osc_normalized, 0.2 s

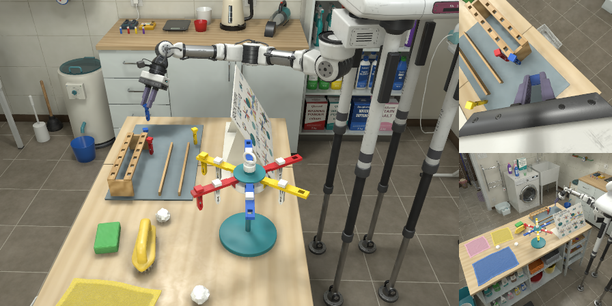R 945 -60 1000, 35 50 -79, 82 -57 0, 19. Base. Camera 693 1379 1741, -4 -82 -57, -100 6 -1

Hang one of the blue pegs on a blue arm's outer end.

[-0.016, 0.055, 0.288, 0.000, 0.000, 0.000, 1.00, 0.000, 0.000, 0.000]
